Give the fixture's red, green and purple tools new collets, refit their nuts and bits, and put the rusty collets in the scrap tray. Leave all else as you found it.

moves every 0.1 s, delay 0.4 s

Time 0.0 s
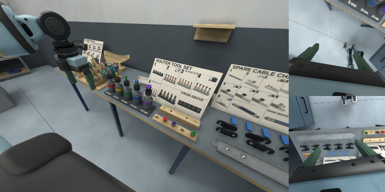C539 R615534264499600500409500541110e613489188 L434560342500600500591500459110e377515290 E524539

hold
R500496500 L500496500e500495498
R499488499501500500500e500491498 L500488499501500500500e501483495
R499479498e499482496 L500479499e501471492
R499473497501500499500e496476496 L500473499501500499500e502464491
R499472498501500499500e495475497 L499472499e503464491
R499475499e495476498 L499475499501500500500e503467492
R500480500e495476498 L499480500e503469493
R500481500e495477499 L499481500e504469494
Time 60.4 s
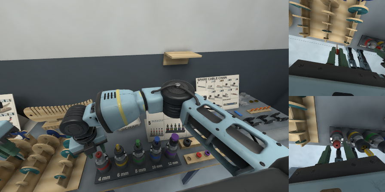C536 R450613298500600500588500547040e526547313 L392586288500600500598500518011e356544221 E490536

R500499500500500500460
hold
hold
hold
R500499500
R499490500
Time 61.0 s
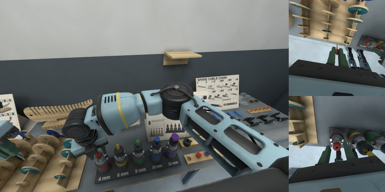C536 R450616298500600500588500547038e526549313 L392586288500600500598500518011e356544221 E490536

R499479500
R500475500
R501477499e501485499
R501485499
R500495500
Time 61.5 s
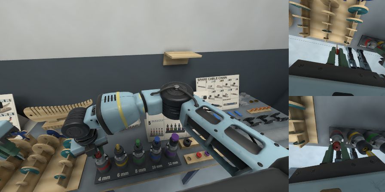C536 R450614298500600500588500547023e526548313 L392586288500600500598500518011e356544221 E490536

hold
hold
R502498509501500501500
R504498520502500501500
R508507533502500502500
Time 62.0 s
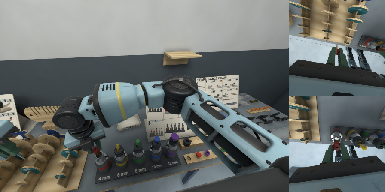C536 R450605299500600500588500547023e527543313 L392587288500600500598500518011e356544222 E490535

R510518542503500502500
R511522546503500502500e516511508
R511522547503500503500e514510506
R511521547503500503500e513512505
R511520547504500502500e510513503
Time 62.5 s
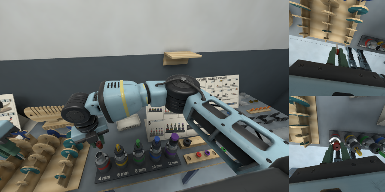C536 R452606307498600503588501547023e530544315 L392587288500600500598500518011e357544222 E490536

R511523546503501502500e507515503
R511522546503500503500e505514502
R511521547504500503500
R510520545504500502500
R508517536503500502500
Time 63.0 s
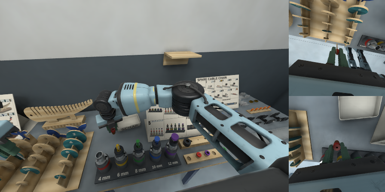C536 R457618333494600508588502547023e537551318 L392587288500600500598500518011e356544222 E490535

R506512525
R503506513
hold
hold
hold
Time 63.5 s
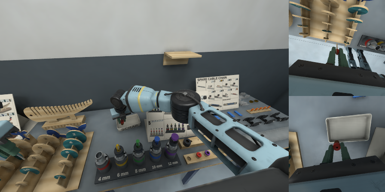C536 R463630357490599513588503547023e538560317 L392587288500600500598500518011e356544221 E490536

R497508501
R494517501
R495523500
R498522501501500500500
R499518500
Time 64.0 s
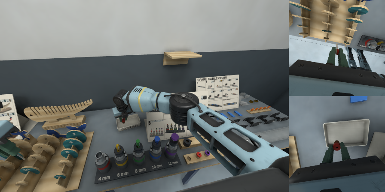C536 R464631360489598514588503547023e537561317 L392586288500600500598500518011e356544222 E490536

R500513500
hold
R500502500
hold
hold
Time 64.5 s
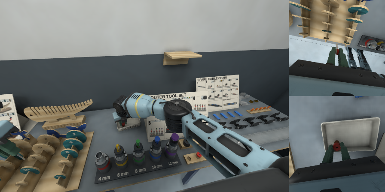C536 R462642360489598514588503547023e532568313 L392586288500600500598500518011e356544221 E490536

R500501500
R500502500
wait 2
R500502500500500500515
R500502500500500500510
R500502500
hold
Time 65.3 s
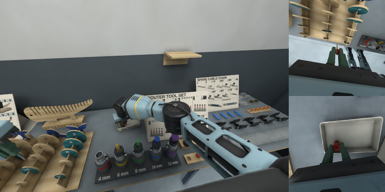C536 R462644361489598514588503547023e531569313 L392587288500600500598500518011e356544222 E490536

R500494500
R500484500
R503472498500500500505e512479509
R509462495499500500500
R520460491498500499500
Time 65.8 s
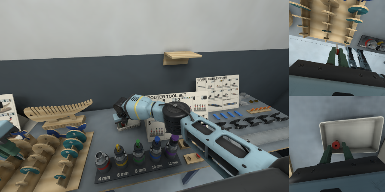C536 R462644360489598514588503547033e531569313 L392586288500600500598500518011e356544222 E490536

R532466484
R541474480498500499500
R546480479498500499500e553481508
R548484478498500499500e552482503
R548486477497500499500e551486499
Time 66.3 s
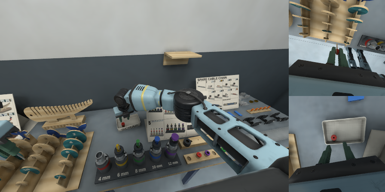C536 R468627358490599513588503547038e541559318 L392587288500600500598500518011e357544222 E490536

R548486477e549488496
R548486477498500498500
R548485477498500498500
R547485477498500499500
R548486477498500499500
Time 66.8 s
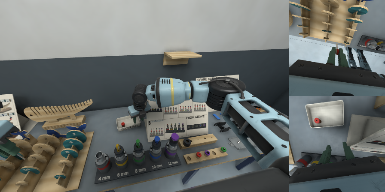C536 R493617346491599511588503547038e570548321 L392587288500600500598500518011e356544221 E490535

R548486478498500499500
R548485478498500499500e544491475
R548485477498500498500
R548486477498500498500
R547486478498500499500
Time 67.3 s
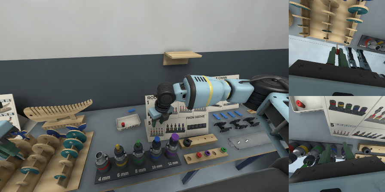C536 R520608334493599509588502547038e597543314 L392586288500600500598500518011e356544221 E490536

R548486478498500499500
R548486477498500499500
R548489477498500499500
R548494478498500499500
R542509481498500498500
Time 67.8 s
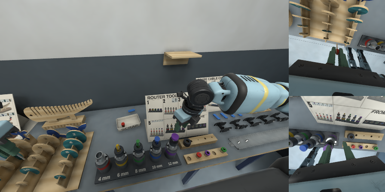C536 R546600322495600507588501547038e621541298 L392586288500600500598500518011e356544221 E490536

R532529485497500498500
R520544491
R509551497499500498500
R503553500499500498500
R501553500499500499500
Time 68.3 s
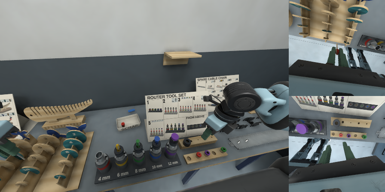C536 R571600311497600504588501547038e640546273 L392586288500600500598500518011e356544222 E490536

R500547500499500499500e494505514
R500537500
R501522501
R501510499
hold
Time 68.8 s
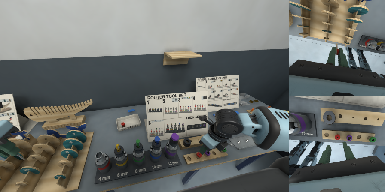C536 R575628309499600500588501547038e641553270 L392586288500600500598500518011e357544221 E490536

hold
hold
R499508504
R499516507
R500518506
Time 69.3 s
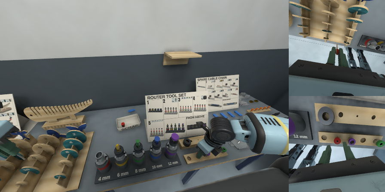C536 R575636309500600501588500547038e639554274 L392586288500600500598500518011e356544222 E490536

R501517503
R500510500
R500503500
hold
R500500500500500500462
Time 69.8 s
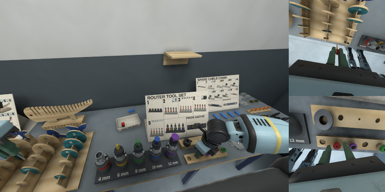C536 R575643311499600500588500547038e637555277 L392587288500600500598500518011e356544221 E490536

hold
hold
hold
R500498500
R500489500
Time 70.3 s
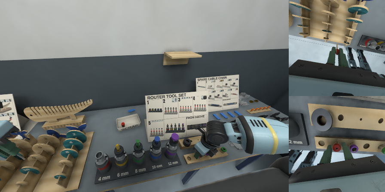C536 R575645311499600500588500547025e637556278 L392586288500600500598500518011e356544221 E490536

R500479500
R500474499
R499476499
R500486500
hold
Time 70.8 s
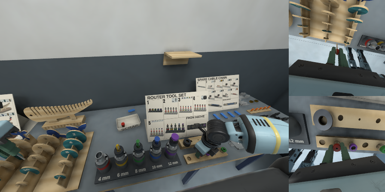C536 R575641311499600501588500547023e637556277 L392586288500600500598500518011e356544221 E490536

hold
R500500500
R499498500
R494490502
R488480505
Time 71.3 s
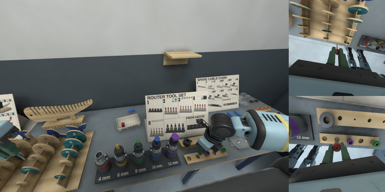C536 R575633311500600501588500547023e639554274 L392587288500600500598500518011e356544221 E490536

R481469509
R476461511e488486522
R474458511e485482524
R474457510
R473457510
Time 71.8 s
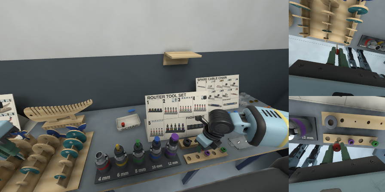C536 R571627313500600501588500547023e638553276 L392586288500600500598500518011e356544222 E490536

R472459510
R468461509
R464465506e471478527
R458473501e467478528
R453482496e462482528
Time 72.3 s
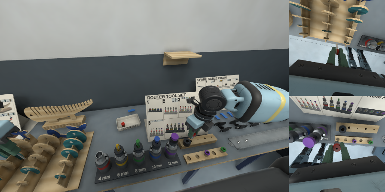C536 R556604319500600501588500547023e630544289 L392587288500600500598500518011e356544222 E490535

R451490492e459486527
R450497490e456489525
R450501488e454492523
R450500488e453492519
R451501488e451494516
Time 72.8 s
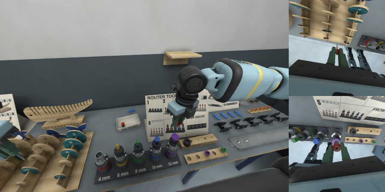C536 R534589319500600501588499547023e613533303 L392586288500600500598500518011e356544222 E490536

R450500488e450495513
R450500488e449496510
R450501489e449497506
R450501489e449498503
R450499488e449498499
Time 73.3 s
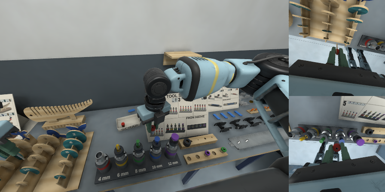C536 R506589312500600500588500547023e586528315 L392586288500600500598500518011e356544222 E490536

R450501488e450501496
R450501488e450502492
R451504488e451504490
R453510489e453508489
R460523492e460515490
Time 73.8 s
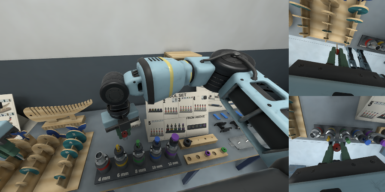C536 R478589305500600500588500547023e558527318 L392586288500600500598500518011e356544221 E490536

R469532494e469519491
R483533497
R494527500
R500516501
hold
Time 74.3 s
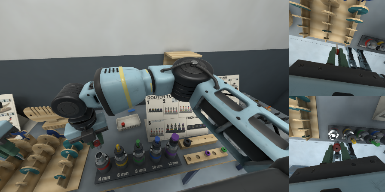C536 R453597299500600500588500547023e531531313 L392586288500600500598500518011e357544221 E490536

hold
hold
R500507500
R500514500
R500516500
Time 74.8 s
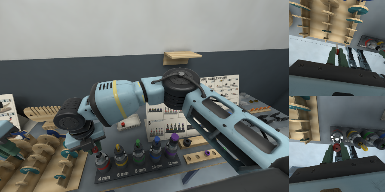C536 R450606298499600500588500547023e526538312 L392586288500600500598500518011e356544221 E490536

R500515501
R500515500
R500513500
R500507501e498500499
R500502500
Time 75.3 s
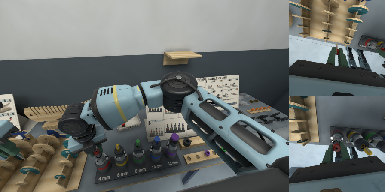C536 R450612298499600500588500547023e526541312 L392587288500600500598500518011e357544221 E490536

hold
hold
R500500500500500499515
hold
hold
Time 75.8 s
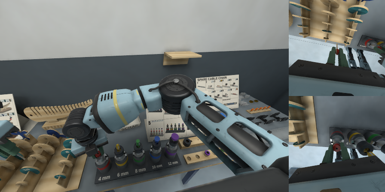C536 R450616298499600500588501547023e525543312 L392587288500600500598500518011e356544222 E490536

hold
R500499500
R500492500
R501483500500500501520
R505470501500499501500
R513460503500497500500
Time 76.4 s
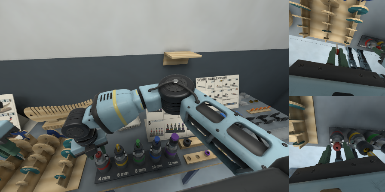C536 R450616298500600500588500547038e524543312 L392587288500600500598500518011e356544222 E490536

R527464506500496499500e528476508
R541475509500496499500e540480512
R549487512500497500500e549489513
R553497513500497500500e553496512
R554502512499497499500e553499509
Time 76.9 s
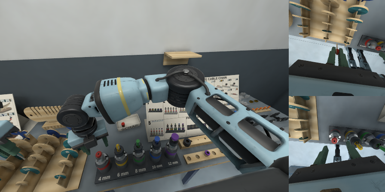C536 R454602300499600501587500550058e529536313 L392587288500600500598500518011e357544222 E490536

R554504512499497499500e553502506
R554502513500497500500e555501501
R554503513500497499500e555502497
R554503512499497499500e554504493
R553503512499497499500e554505490
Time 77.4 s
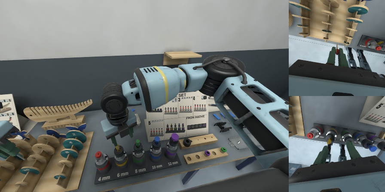C536 R482597306499600500583500555058e555530319 L392586288500600500598500518011e356544221 E490536

R553503513500497500500e553505486
R553503513500497500500e552506482
R553502512500497499500e550507478
R553502512500497499500e548508474
R553503512500497500500e547509470
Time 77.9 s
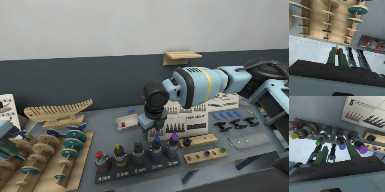C536 R511599314499600500580500560058e586532316 L392587288500600500598500518011e356544221 E490535

R552504513500497500500
R551507513500497500500
R549515512500497499500
R540528509500497499500
R528541507500496499500
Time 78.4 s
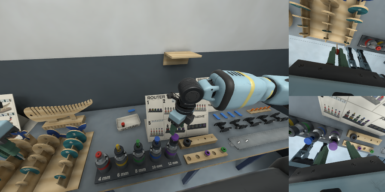C536 R541600321499600500576500565058e614537303 L392586288500600500598500518011e356544221 E490535

R515549505500496500500e504514496
R506551502501497500500
R502542501501498499500
R500531500
R499516500501499500500
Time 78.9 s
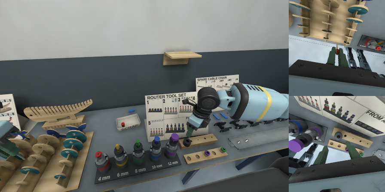C536 R562615326500600500572500570058e629546289 L392586288500600500598500518011e356544222 E490536

hold
R500500500
hold
R500502500
R500510500
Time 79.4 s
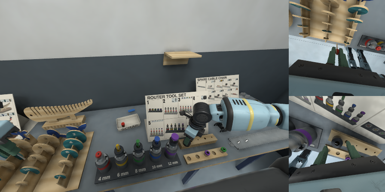C536 R563632327500600501569499572058e628552291 L392587288500600500598500518011e356544222 E490536

R500519500
R500523500
R500522500
R500513500
hold
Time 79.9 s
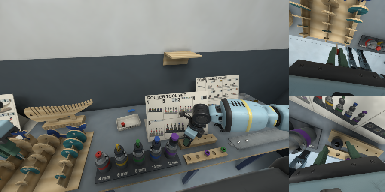C536 R563635327500600501569499572058e628552292 L392587288500600500598500518011e356544222 E490536

R500500500
R500500500500500500460
R500500500500500500460
R500500500500500500460
R500500500500500500460
R500498500500500500490
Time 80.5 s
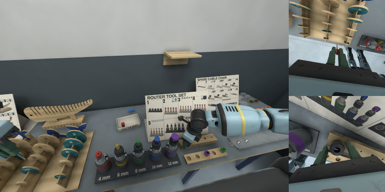C536 R563643327500600501569499572058e626556293 L392587288500600500598500518011e356544222 E490536

R500490500500500500490
R500481500500500500490e503490498
R500478500
R499479500
R499486500
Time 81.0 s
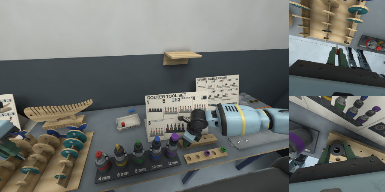C536 R563643327500600501569499572041e626556293 L392587288500600500598500518011e356544222 E490536

R500495500
hold
hold
R500488500500499500500
R500474499500498501500
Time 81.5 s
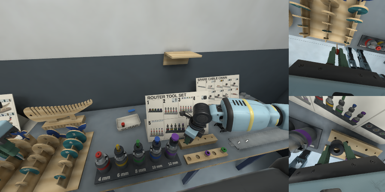C536 R563633326500600501569499572041e628551292 L392586288500600500598500518011e356544221 E490536

R499461499500497501500
R497453499500496500500
R489450497499495500500e497481502
R479454495499494500500e490479510
R466465492500494499500
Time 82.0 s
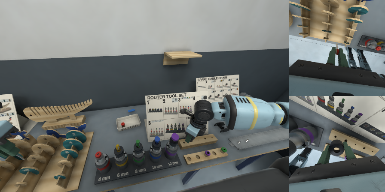C536 R563627326500600501568500573041e629550290 L392586288500600500598500518011e356544221 E490536

R456476490500495499500
R451486488500495500500
R449492488500495500500e462487530
R448495488500496500500e457487529
R448494488500496501500e455489526
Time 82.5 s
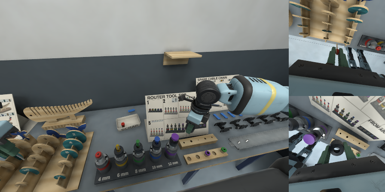C536 R554603324500600501561500579041e625540293 L392586288500600500598500518011e356544221 E490536

R448495487499496501500e453492524
R449495487500495500500e450492521
R449494488501495500500e449492516
R448494488500496501500e448494512
R448495488500496501500e448495509
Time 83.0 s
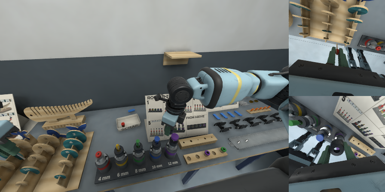C536 R526598317500600501554499584041e603534310 L392586288500600500598500518011e356544222 E490535

R449496488500495500500e447497506
R449494488500495500500e448497502
R448494487500496501500e449497498
R449495487500496501500e449499495
R449495488501495500500e449501491
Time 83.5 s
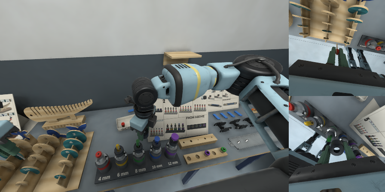C536 R497595310500600500546500589041e574530318 L392587288500600500598500518011e356544222 E490535

R449501488501495500500e450504489
R452509489500495501500e453508487
R462526492500494501500e463518490
R473537495501494501500e473522493
R487538498500496500500e485522497
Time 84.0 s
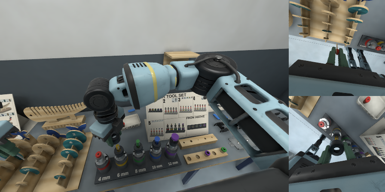C536 R469592303501600500538499592041e545529317 L392586288500600500598500518011e356544221 E490536

R497530500500497500500e494517500
R501516501
R501506500
hold
hold
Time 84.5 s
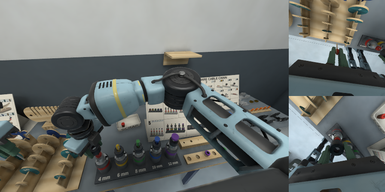C536 R450606298500600500529500596041e526538312 L392587288500600500598500518011e357544221 E490536

R500504500500494500500
R500509501500488500500
R500512501500485500500
R500512500500485500500
R500511500500485500500
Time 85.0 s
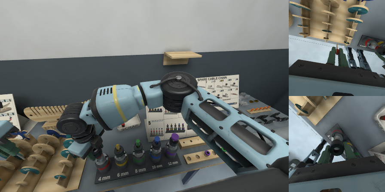C536 R450611298500600501526499597041e525540312 L392586288500600500598500518011e357544221 E490536

R500509500500491500500
R500505500500516501500e499499500
R500501500500541501500e499495499
R500501500500552500500
R500501500500555500500e498496499
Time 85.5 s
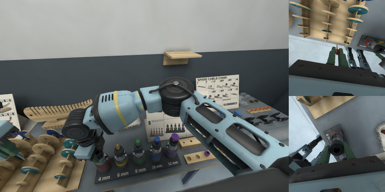C536 R450617298500600500499500600041e525545312 L392586288500600500598500518011e356544221 E490536

R500501500500555500500
R500501501500554500500e498495499
R500501501500554500500
R500501501500555501500
R500500500500555501500e499494499
